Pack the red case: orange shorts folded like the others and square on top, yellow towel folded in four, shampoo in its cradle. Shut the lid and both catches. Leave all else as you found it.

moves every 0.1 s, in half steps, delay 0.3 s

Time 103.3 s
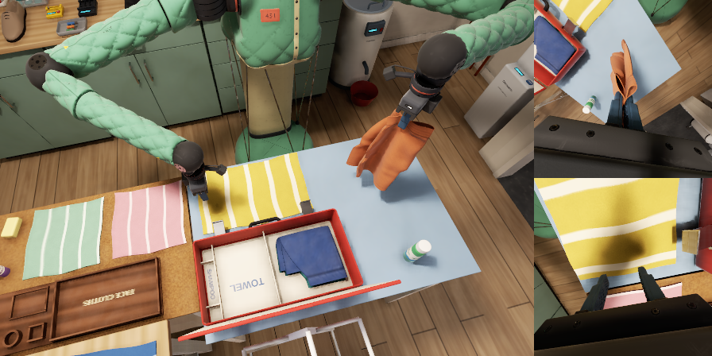C561 R441736365500600500522500402052e335658431 L589666376500600499568500574005e681638458

hold
hold
hold
hold
hold
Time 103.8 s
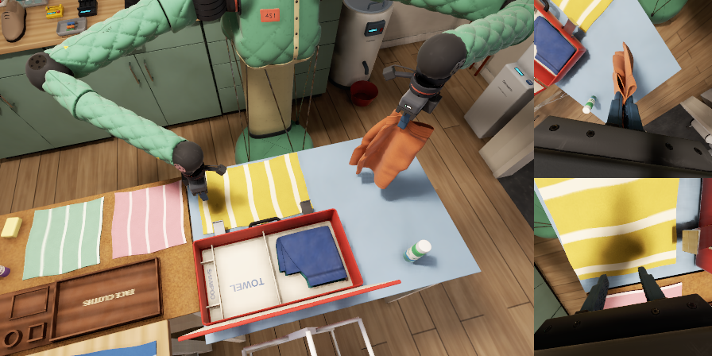C561 R441736365501600500522500402052e335658431 L589666376500600499568500574005e681638458

hold
hold
hold
hold
hold
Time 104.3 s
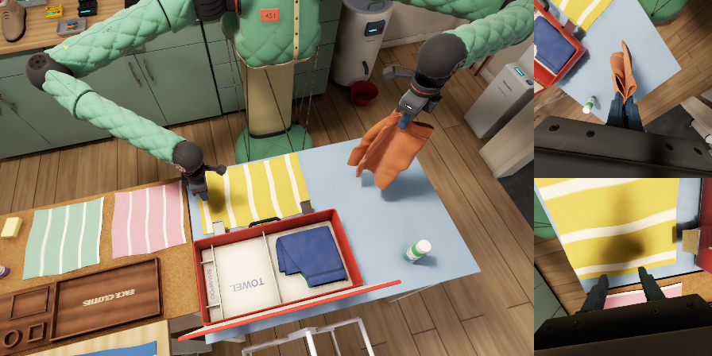C561 R441736365501600500522500402052e335658431 L589666376500600499568500574005e681638458

hold
hold
hold
hold
hold
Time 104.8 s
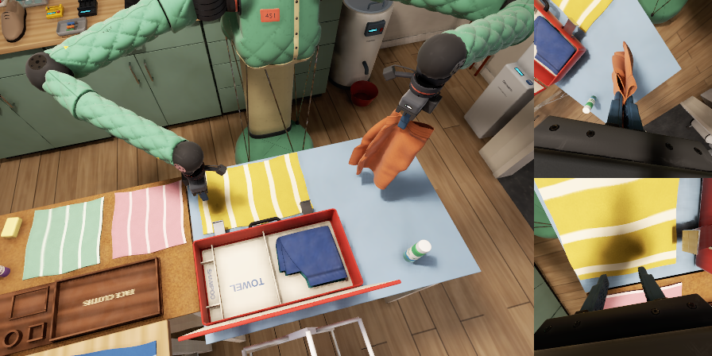C561 R441736365501600500522500402052e335658431 L589666376500600499568500574005e681638458

hold
hold
hold
hold
hold
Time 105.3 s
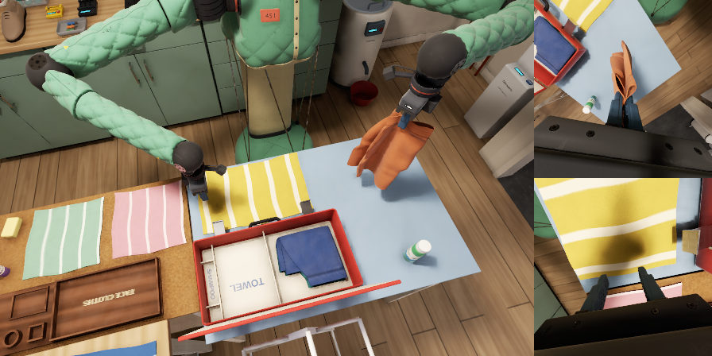C561 R441736365501600500522500402052e335658431 L589666376500600499568500574005e681638458

hold
hold
hold
hold
hold
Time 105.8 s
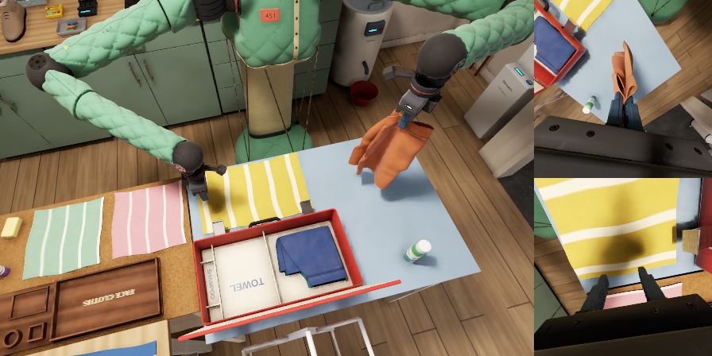C561 R441736365501600500522500402052e335658431 L589666376500600499568500574005e681638458

hold
hold
hold
hold
hold
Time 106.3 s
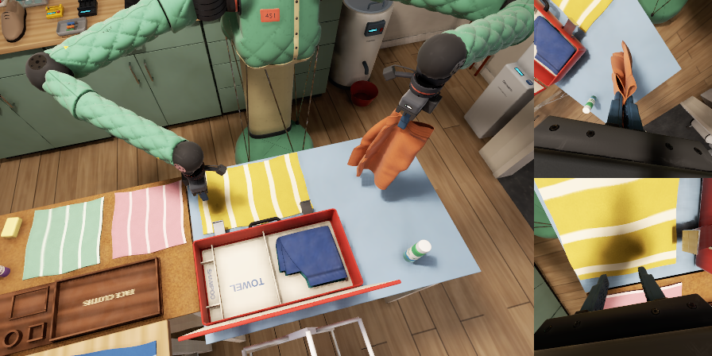C561 R441736365501600500522500402052e335658431 L589666376500600499568500574005e681638458

hold
hold
hold
hold
hold
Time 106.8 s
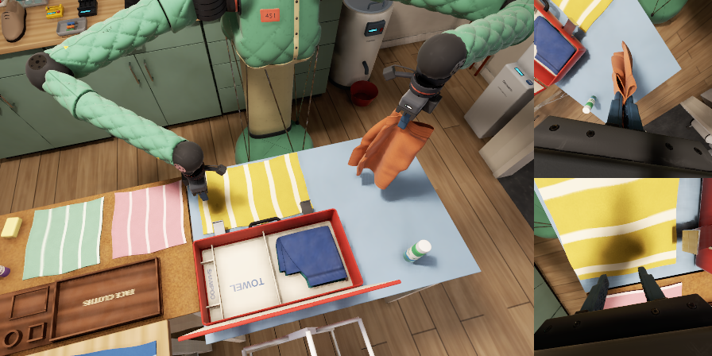C561 R441736365501600500522500402052e335658431 L589666376500600499568500574005e681638458

L491494492500494500500
L479492482500488500500
L469490471500484500500
L466490464500482500500
L459488459500478500500
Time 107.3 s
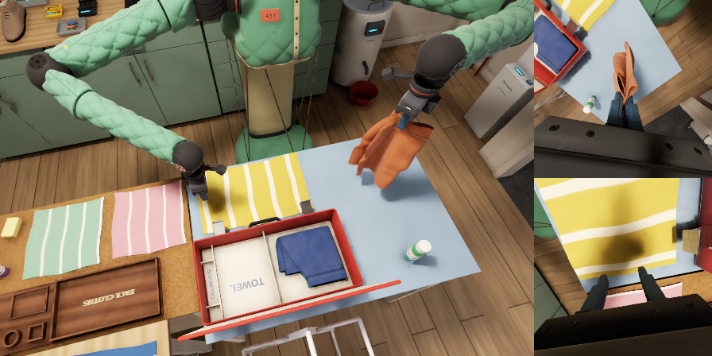C561 R441736366500600500522500402052e335658431 L587665375500600500565500576005e680638457

L456486456500476500500
L454486453500476500500
L451488450498474501500e445486440
L451488447497474500500
L451486444497474500500
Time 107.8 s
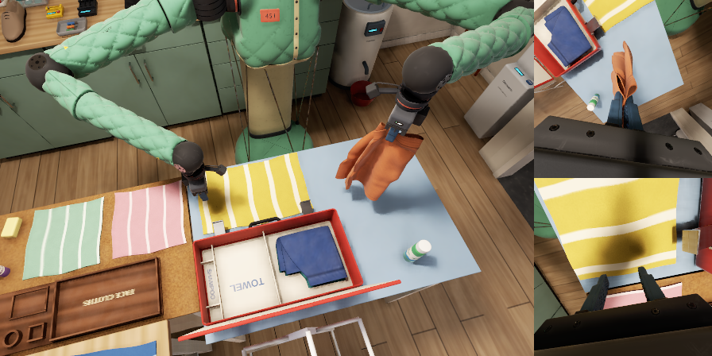C561 R441736365500600500522500402052e335658431 L576663363500600500550499587005e671636444

L453488446500474500500
L455490449500476500500
L459492450497478500500
L464494452497478500500
L468496454498480501500
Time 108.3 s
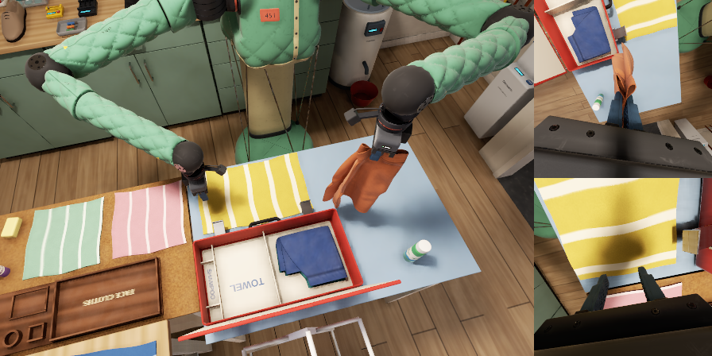C561 R441736365500600500522500402052e335657431 L562661348500600501528499596005e657633430

R503496503 L468496454498482501500e445496461
L469496453500482500500e444496464
L468496451499480498500e440500462
Re508510491 L468500451497480500500e437500462
L469500450498482501500
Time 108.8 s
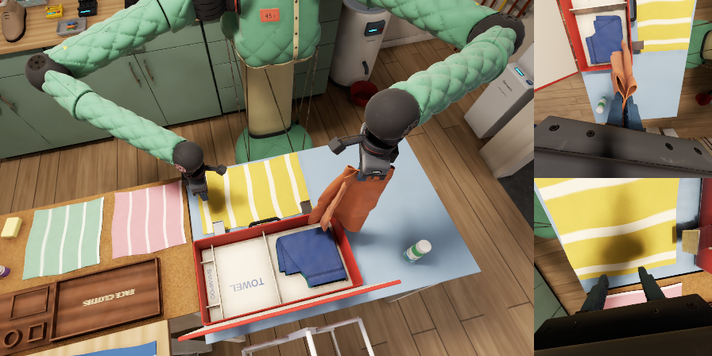C561 R441736365500600500522500402052e335657431 L552660333500600500509500600005e644631420

L472498450500482500500
L474498451499482498500
L476500454497482500500
L477500456498484501500
L483500462498488501500
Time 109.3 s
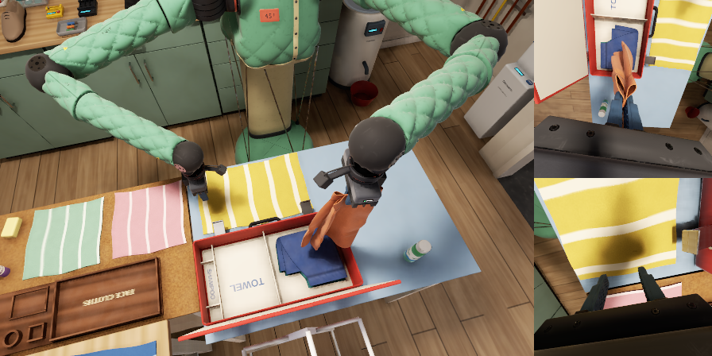C561 R441736365500600500522500402052e335658431 L543661319501600501492499600005e629629411

L485500468497490500500
L489500472499492498500
L494500478e453498483
L498504483498498501500
L501506486
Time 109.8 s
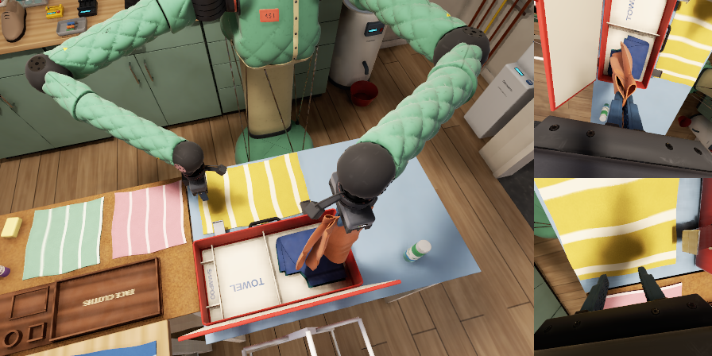C561 R441736365500600500522500402052e335658431 L537662307500600500479500598005e617629405

L502512487
L501516489
L502522490
L502522490
L502522493
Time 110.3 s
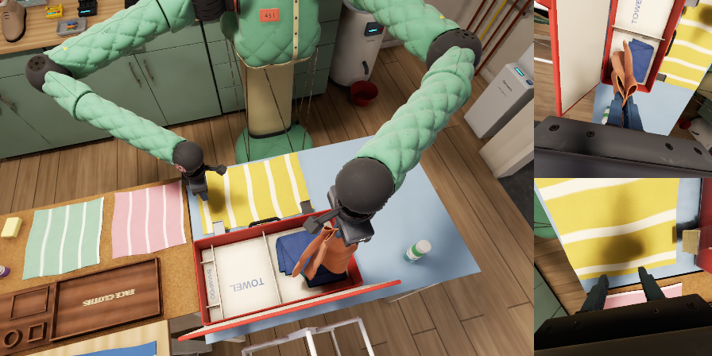C561 R441736365500600500522500402052e335658431 L537665302500600500478500598005e612629404

L502520496
L503518497
L503512500
L503506503
hold
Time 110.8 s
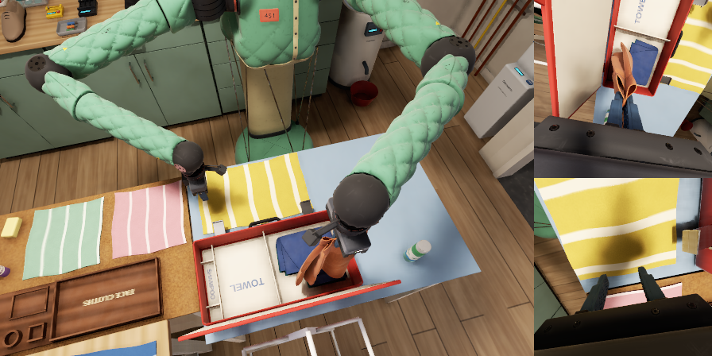C561 R441736365501600500522500402052e335658431 L537672299500600500478500598005e610633402

hold
hold
hold
L503496503
hold
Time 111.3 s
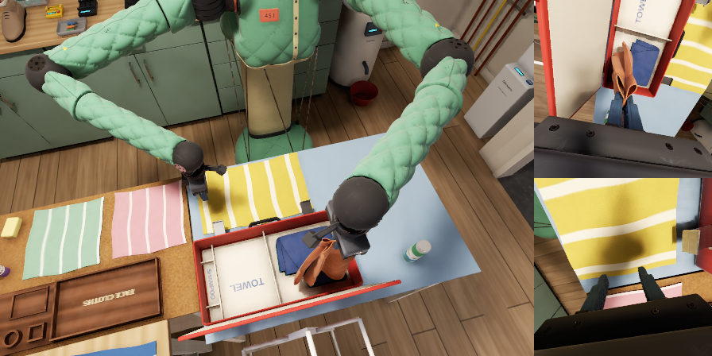C561 R441736365501600500522500402052e335658431 L537673299500600500478500598005e610634402

hold
hold
hold
hold
hold
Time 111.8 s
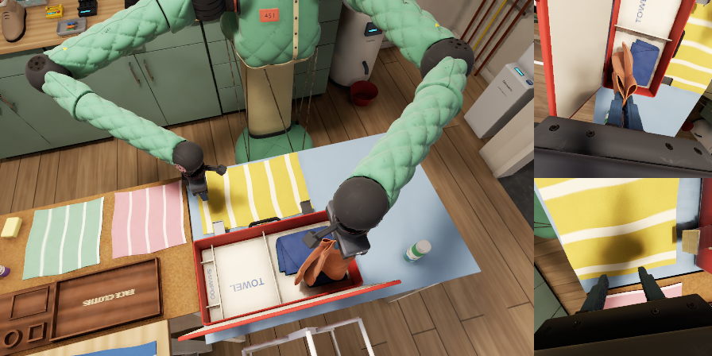C561 R441736365501600500522500402052e335658431 L537673299500600500478500598005e610634402

hold
hold
hold
hold
hold
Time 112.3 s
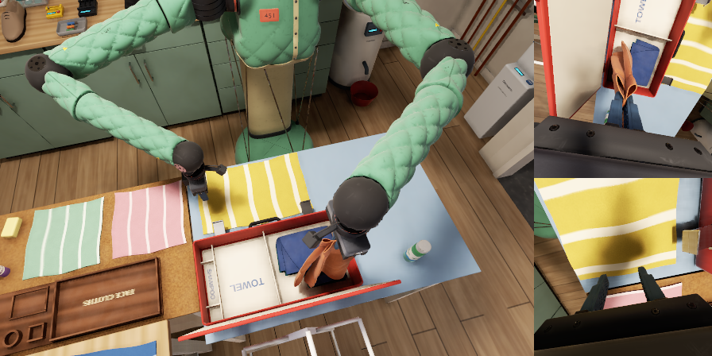C561 R441736365501600500522500402052e335658431 L537673299500600500478500598005e610634402

hold
hold
hold
hold
hold
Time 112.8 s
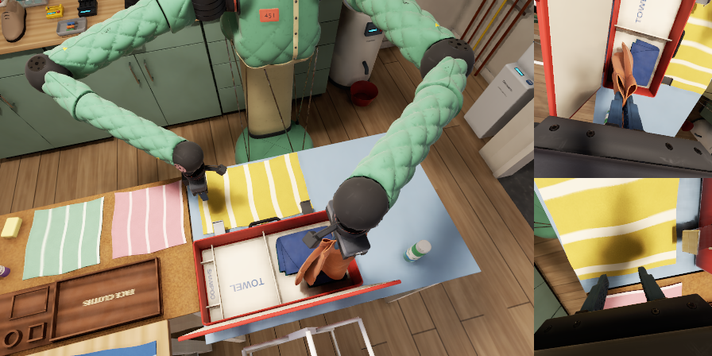C561 R441736365501600500522500402052e335658431 L537673299500600500478500598005e610634402

hold
hold
hold
hold
hold
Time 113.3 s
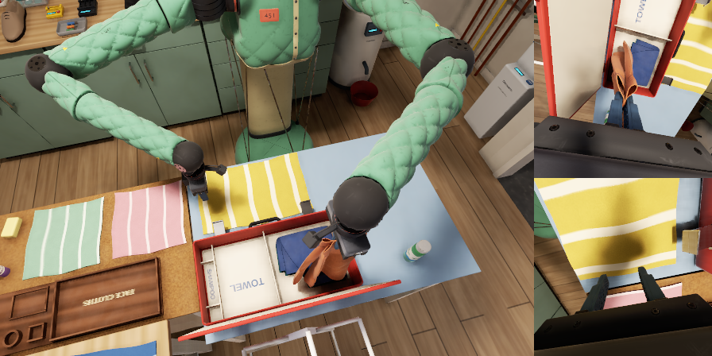C561 R441736365501600500522500402052e335658431 L537673299500600500478500598005e610634402

hold
hold
hold
hold
hold
hold
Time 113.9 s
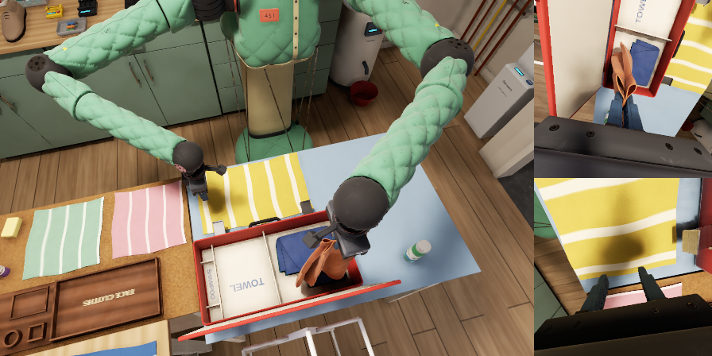C561 R441736365501600500522500402052e335658431 L537673299500600500478500598005e610634402

hold
hold
hold
hold
L503502503
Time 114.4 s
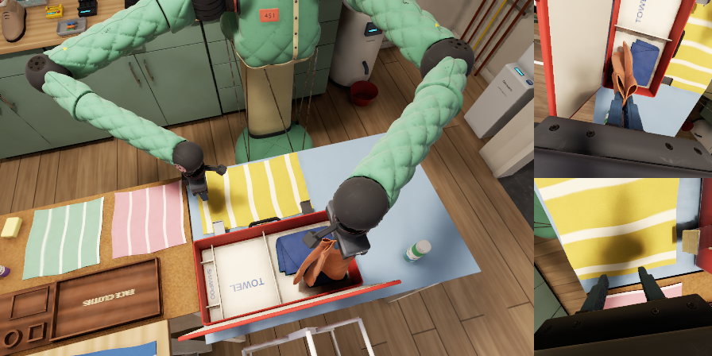C561 R441736365501600500522500402052e335658431 L537673299500600500478500598005e610634402

L502510506
L502516506
L501520507e483512493
L501520507
L499518508
L498518513
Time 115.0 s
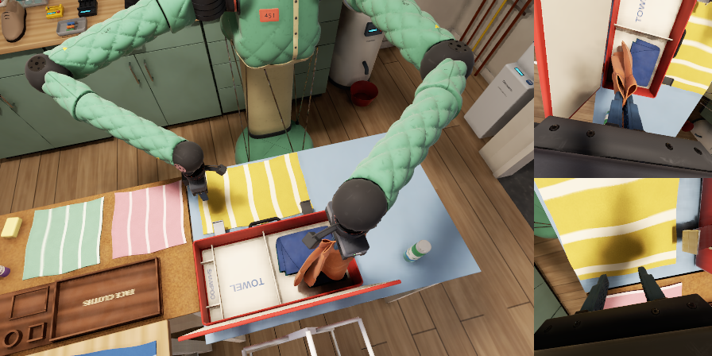C561 R441736365501600500522500402052e335658431 L537676299500600500478500598005e611636402

L498514515
L497512521
L495512528
L496512532
L498512534
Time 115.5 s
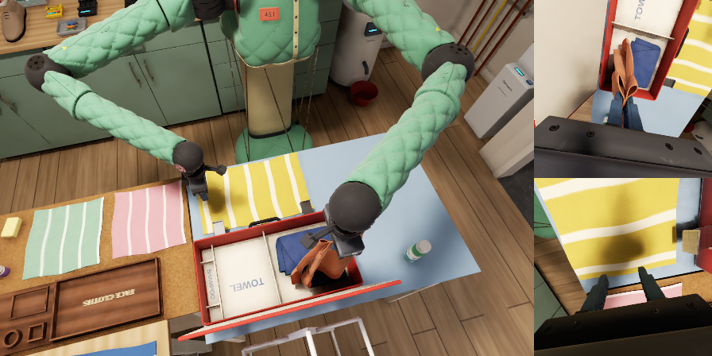C561 R441736365501600500522500402052e335657431 L536682301500600500478500598005e613638403

L493514535
Re506506489 L494514532e497512500
L495512531
L495510531
L494510532
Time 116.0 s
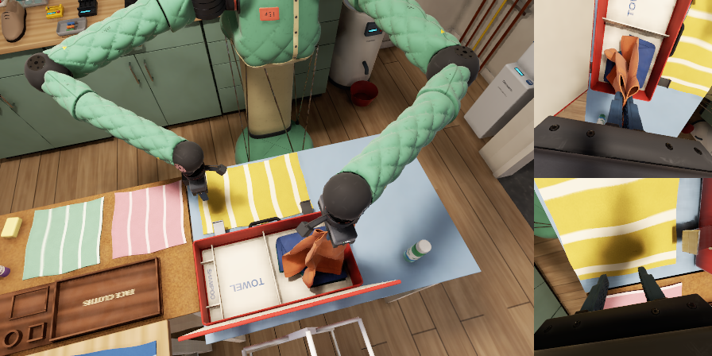C561 R441736365501600500522500402052e335657431 L535686309500600499478501598005e618642405

L496514532
L496514532
L496514532
L495514531
L495512531
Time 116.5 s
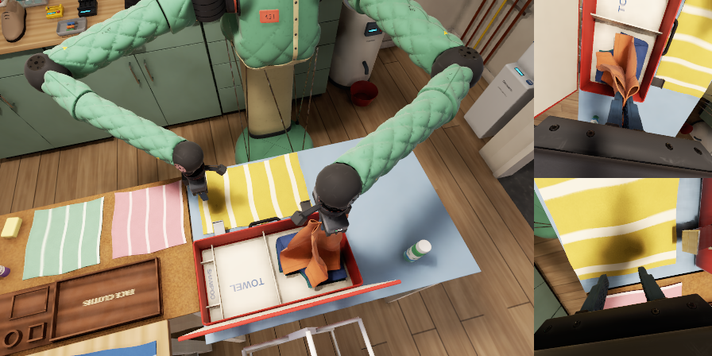C561 R441736365501600500522500402052e335657431 L533691316500600499478501598005e623644407

L495510531
L497510530e497510500
Re506510492 L497512530e496508501
L497512530
L494514529
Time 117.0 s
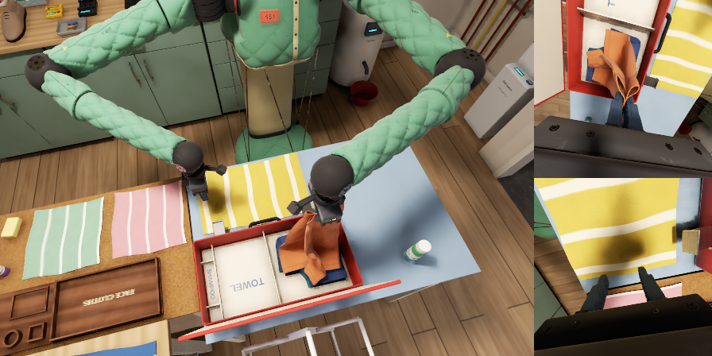C561 R441736365501600500522500402052e335657431 L531695324500600499478501598005e626647409

L494508529
L497514530
L498512528
L497508527
L495508525
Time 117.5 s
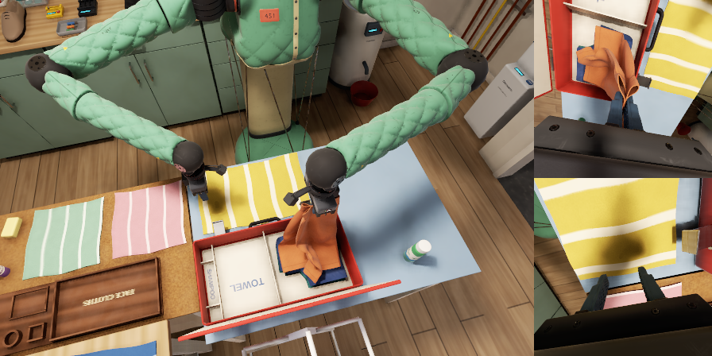C561 R441736365501600500522500402052e335658431 L530699332500600499478501598005e629649410

L496506520
L498504515
hold
L501498504
hold
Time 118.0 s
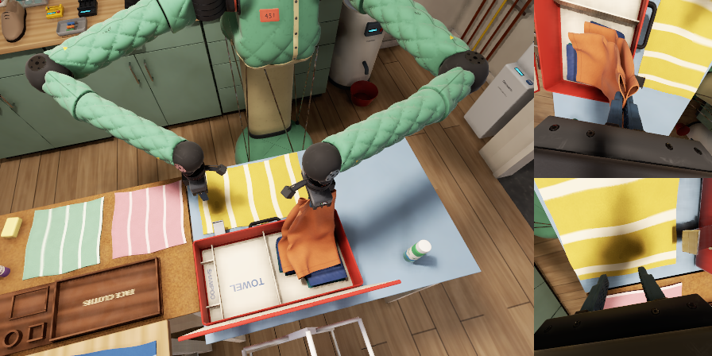C561 R441736365501600500522500402052e335658431 L528703338500600499478501598005e632651412

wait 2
L499496508
L495498512
L493498514
L492496515
L492496515
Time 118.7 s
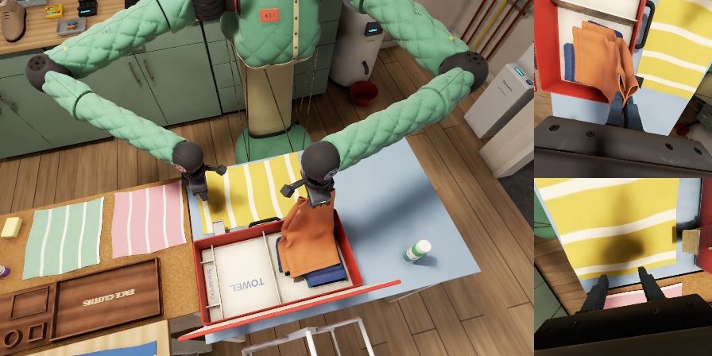C561 R441736365501600500522500402052e335658431 L528703339500600500478500598005e632652412

L493498514
L495498510
hold
L500498500
L503500495
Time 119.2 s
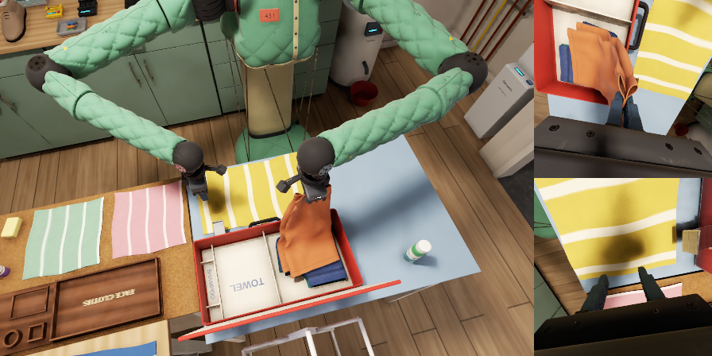C561 R441736365501600500522500402052e335658431 L526704342500600500478500598005e632652412

L505504485e485500492
L509506476
L510506472
L511508470
L511508470
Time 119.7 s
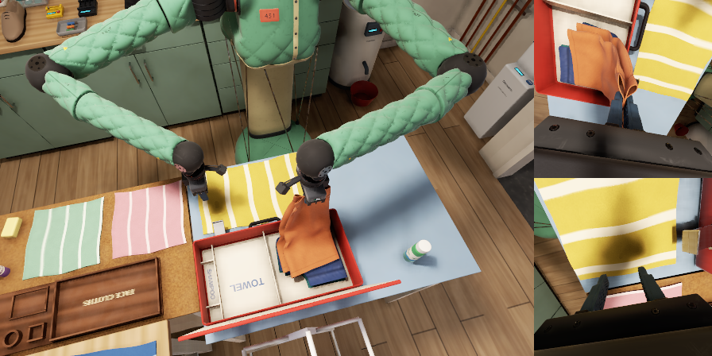C561 R441736365500600500522500402052e335658431 L526705340500600500478500598005e631652411

L511508470
L511508470
L509508471
L509506471
L511506470
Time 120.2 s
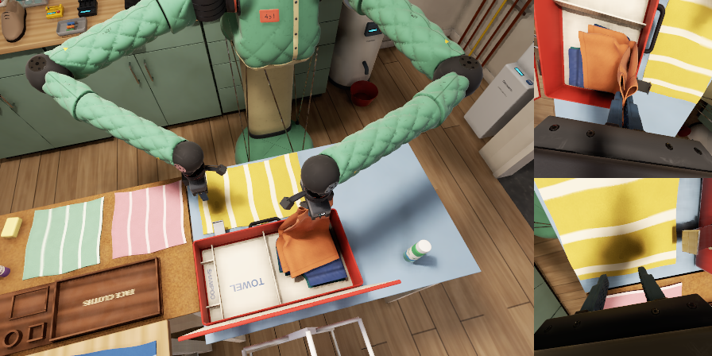C561 R441736365500600500522500402052e335658431 L528708331500600500478500598005e628653410

L512508471
L512510471
L509510471e471504488
L507512475
L507512475
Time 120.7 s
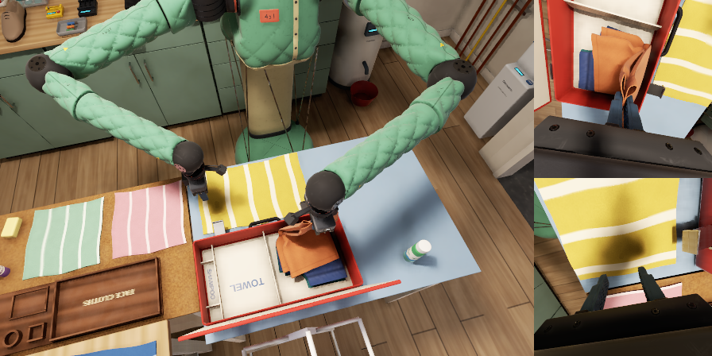C561 R441736365501600500522500402052e335658431 L530711323500600500478500598005e625655408

L510516475
L510518475
L509522476
L507522478
L508520479
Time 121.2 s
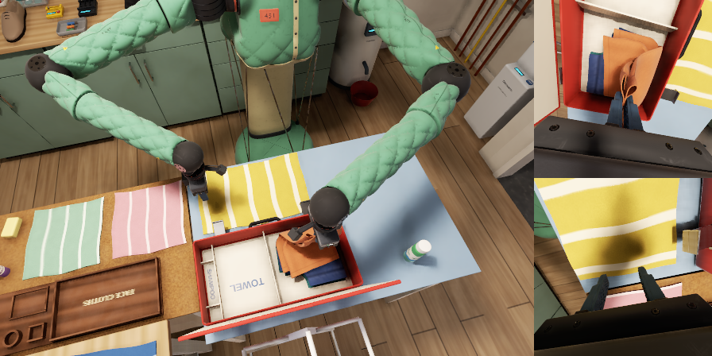C561 R441736365501600500522500402052e335658431 L532715314500600500478500598005e621656407

L510520481
L507522483
L505524485
L504526486
L505526488
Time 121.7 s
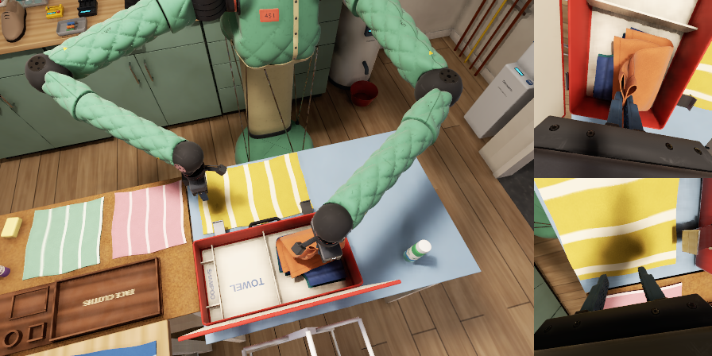C561 R441736365501600500522500402052e335658431 L534722308500600500478500598005e617660405

L505526488e467512489
L505524490e468514491
L503522492e465520491
L503520495
L503514497
